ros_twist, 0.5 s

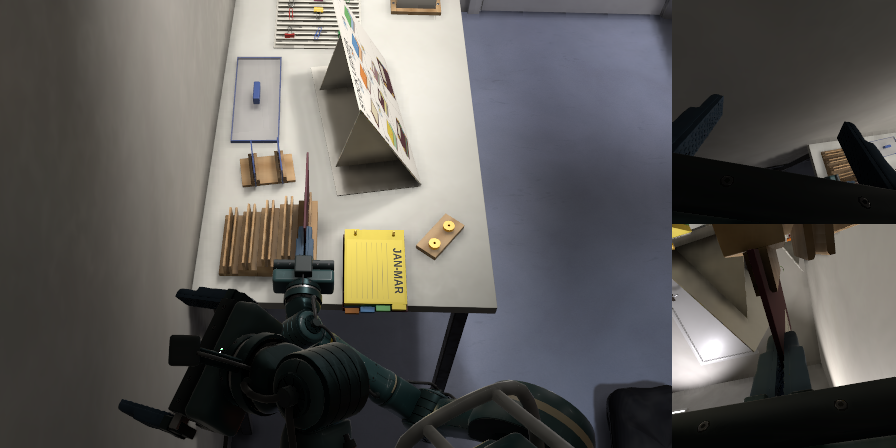R 568 -401 144, 51 -86 0, 86 51 1, 3. L 411 91 651, 85 4 -52, 16 -97 17, 110. Base. Camera 99 300 1331, 29 -51 -81, -86 -51 1

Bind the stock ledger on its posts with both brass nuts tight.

right_twist: {linear: {x: -0.005, y: 0.010, z: 0.016}, angular: {x: 0.00, y: 0.00, z: -0.01}}
right_gripper: {position: 0.000}
left_twist: {linear: {x: 0.000, y: 0.000, z: 0.000}, angular: {x: 0.00, y: 0.00, z: 0.00}}
left_gripper: {position: 0.110}
cmd_vel: {linear: {x: 0.000, y: 0.000}, angular: {z: 0.000}}
